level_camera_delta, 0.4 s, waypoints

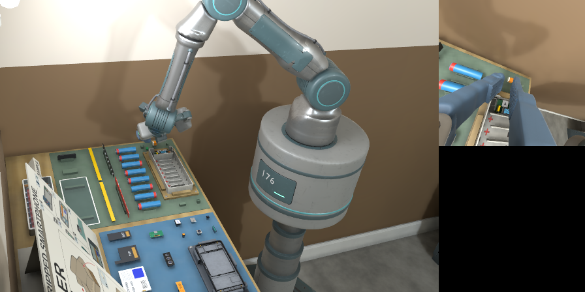R -102 888 1362, -12 70 70, 90 -22 37, 16. Base. Camera 958, 7 55 83, 99 -13 0

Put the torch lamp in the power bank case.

R500503505500499500500
